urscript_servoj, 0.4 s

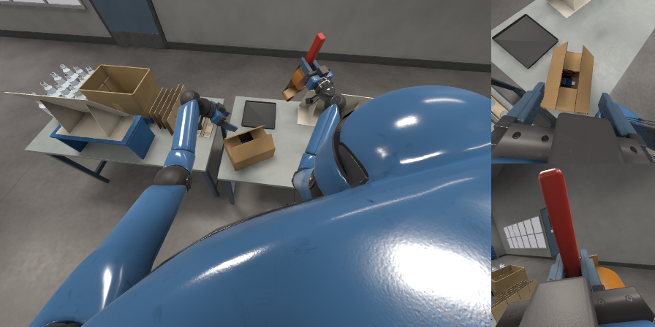R joints 54 20 100 80 -48 -61, 562 -597 548, 97 -9 21, -9 -100 0, 26. L joints -31 51 48 36 -82 -65, 600 -243 349, -8 -64 -77, -99 12 0, 94. Torso joints 800. Base. Head -30 62. Camera 86 -27 947, 41 -24 -88, -50 -86 0
servoj([0.9428, 0.3436, 1.7451, 1.3883, -0.8441, -1.0620]) # right
rq_move(184) # right
servoj([-0.5377, 0.8921, 0.8415, 0.6318, -1.4378, -1.1379]) # left
rq_move(0) # left
set_torso([0.800])
set_base([0.000, 0.000, 0.0000])
set_head([-0.5271, 1.0797])

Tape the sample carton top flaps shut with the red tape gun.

servoj([0.9398, 0.3395, 1.7583, 1.3836, -0.8441, -1.0589]) # right
rq_move(254) # right
servoj([-0.5339, 0.8828, 0.8613, 0.6335, -1.4475, -1.1354]) # left
set_base([-0.001, 0.000, 0.0003])
